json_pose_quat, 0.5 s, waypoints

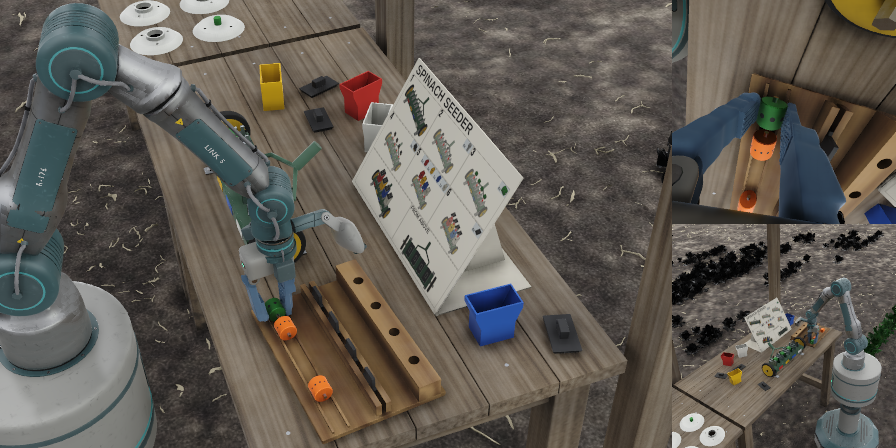R 375 -226 29, 0 0 -100, 95 -30 0, 30. Base. Camera -283 -1196 1196, 48 59 -64, 75 -66 -5
{"arm": {"position": [0.375, -0.226, 0.029], "rotation": [0.001, -0.806, -0.592, -0.001], "gripper": 0.030}, "base": [0.000, 0.000, 0.000]}

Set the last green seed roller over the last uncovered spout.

{"arm": {"position": [0.377, -0.224, 0.080], "rotation": [0.003, -0.807, -0.591, -0.002], "gripper": 0.026}}
